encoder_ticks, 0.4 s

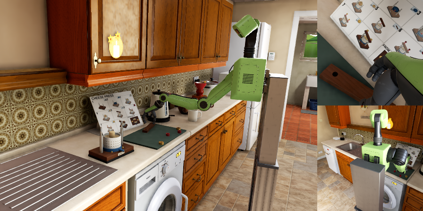R joints 38 -1 62 -63 -2, 690 -139 60, 0 0 -100, 100 4 0, 49, tips 15 15 124, 24 79 125, 6 79 125, -10 40 66. Torso joints 922. Base. Camera 86 1595 605, 29 -93 -22, -95 -30 4
2479,2033,2750,1335,2030,49,15,15,124,24,79,125,6,79,125,-10,40,66,922,0,0,2048

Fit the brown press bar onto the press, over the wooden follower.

2478,2033,2744,1342,2029,50,15,14,124,24,79,125,6,79,125,-10,40,66,922,0,0,2048
